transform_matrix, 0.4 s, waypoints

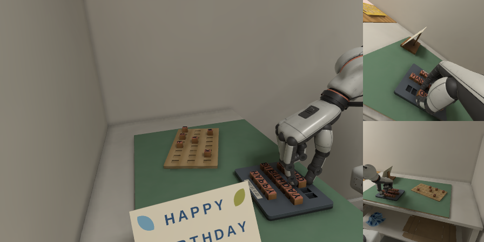R 468 -10 51, 5 1 -100, 99 -15 5, 9, tips 23 44 177, 23 85 178, 9 64 89, -15 61 79, -31 59 72. Base. Camera 890 456 431, -25 -91 -34, -95 30 -9
matrix: 0.148 0.988 0.055 0.468 0.989 -0.148 0.013 -0.010 0.020 0.052 -0.998 0.051; gripper: 0.009; thumb: 0.023 0.044 0.177; index: 0.023 0.085 0.178; middle: 0.009 0.064 0.089; ring: -0.015 0.061 0.079; little: -0.031 0.059 0.072
base: 0.000 0.000 0.000

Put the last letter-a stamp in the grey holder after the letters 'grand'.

matrix: 0.157 0.986 0.055 0.468 0.987 -0.158 0.012 -0.017 0.020 0.052 -0.998 0.070; gripper: 0.026; thumb: 0.022 0.033 0.177; index: 0.021 0.099 0.178; middle: 0.009 0.061 0.099; ring: -0.015 0.058 0.087; little: -0.031 0.056 0.079
